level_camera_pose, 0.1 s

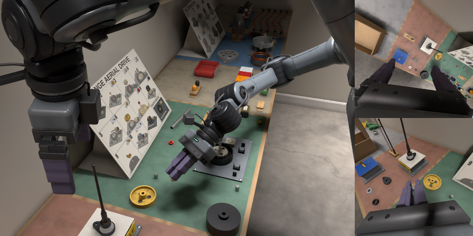R -20 619 639, -69 57 -44, -54 0 84, 11. L -158 314 358, -8 99 8, -1 -8 100, 94. Base. Camera 750, -1 57 82, 100 1 0
R495655410431557456446500584011 L461578340492599508499492600094 B500500500

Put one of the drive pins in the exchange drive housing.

R503653420432557454444500583008 L461579340
